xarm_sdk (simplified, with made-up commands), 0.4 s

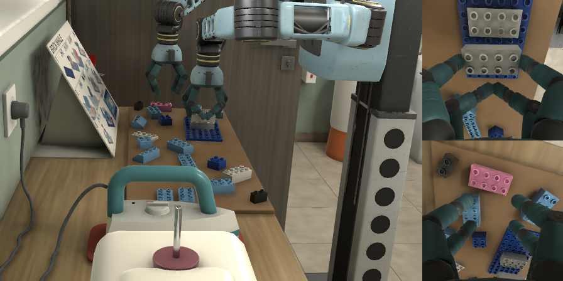R 483 -182 85, 0 0 -100, -97 -24 0, 43, tips 19 -30 131, 19 30 131, -19 30 131, -19 -30 131. L 391 34 69, 0 1 -100, -100 2 0, 56, tips 19 35 130, 19 -38 131, -19 -5 124, -19 6 124. Base. Camera 583 1559 506, -13 -94 -31, -99 12 6
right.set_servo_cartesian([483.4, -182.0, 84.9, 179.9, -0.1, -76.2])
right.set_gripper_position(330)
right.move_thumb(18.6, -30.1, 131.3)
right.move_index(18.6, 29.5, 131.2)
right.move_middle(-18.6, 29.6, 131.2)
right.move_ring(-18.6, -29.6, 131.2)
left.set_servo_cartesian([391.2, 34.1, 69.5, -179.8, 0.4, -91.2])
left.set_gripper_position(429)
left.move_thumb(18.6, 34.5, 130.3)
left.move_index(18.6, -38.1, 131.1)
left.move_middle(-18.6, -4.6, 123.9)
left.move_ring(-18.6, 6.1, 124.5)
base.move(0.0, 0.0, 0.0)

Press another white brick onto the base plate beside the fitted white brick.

right.set_servo_cartesian([483.3, -181.5, 85.1, 179.9, -0.1, -76.2])
right.move_thumb(18.6, -30.3, 131.4)
right.move_index(18.6, 29.9, 131.3)
right.move_middle(-18.6, 29.9, 131.3)
right.move_ring(-18.6, -30.0, 131.2)
left.set_servo_cartesian([387.7, 28.9, 67.3, -180.0, 0.0, -92.5])
left.set_gripper_position(319)
left.move_thumb(18.6, 2.6, 120.7)
left.move_index(18.6, 10.4, 112.1)
left.move_middle(-18.6, 9.2, 115.9)
left.move_ring(-18.6, -8.3, 116.5)
base.move(0.1, -0.1, 0.0)
